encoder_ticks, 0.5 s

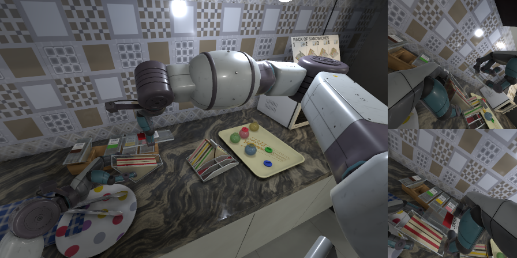R joints 117 55 -90 128 60 -86 86, 631 -164 252, 0 4 -100, 98 -19 0, 26, tips 24 26 134, 25 90 135, 8 55 79. L joints 39 24 -26 117 69 -49 50, 618 -75 165, -20 -94 -27, -98 21 0, 51, tips 23 -22 153, 30 -94 155, 6 -94 154. Torso joints 500. Base. Head -34 35. Camera 174 -49 596, 68 -46 -57, -56 -83 0
3382,2675,1021,3508,2732,1065,3023,26,24,26,134,25,90,135,8,55,79,2494,2321,1756,3374,2828,1490,2622,51,23,-22,153,30,-94,155,6,-94,154,500,0,0,2048,1658,2444

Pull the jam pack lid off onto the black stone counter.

3371,2769,1022,3389,2755,1199,2879,11,26,47,126,28,71,127,8,55,79,2594,2358,1695,3417,2672,1331,2703,37,26,-60,142,29,-66,148,6,-81,151,499,0,0,2048,1658,2444
